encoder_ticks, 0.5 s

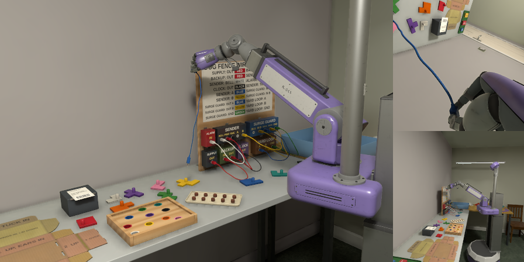R joints 9 121 45 31 -60 -117, 697 -33 531, 89 -32 -33, 26 94 -21, 0, tips 15 38 122, 16 61 122, 7 33 71, -8 29 65, -17 31 57. Torso joints 686. Base. Camera -341 1213 626, 62 -75 -22, -77 -64 -3
2154,3422,45,2400,1360,719,0,15,38,122,16,61,122,7,33,71,-8,29,65,-17,31,57,686,0,0,2048

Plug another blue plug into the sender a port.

2155,3424,44,2401,1358,719,0,16,45,119,17,55,121,7,33,71,-9,29,63,-16,31,58,686,-17,-10,2048
